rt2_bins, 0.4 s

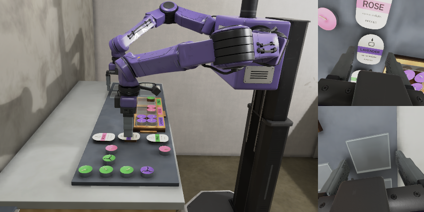R 557 -212 51, 0 0 -100, 100 -4 0, 94. L 504 246 53, 0 0 -100, -5 -100 0, 63. Base. Camera 493 1081 454, -10 -93 -36, -100 9 4

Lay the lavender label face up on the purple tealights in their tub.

0 128 128 128 128 128 128 0 128 129 118 128 128 128 83 128 128 128
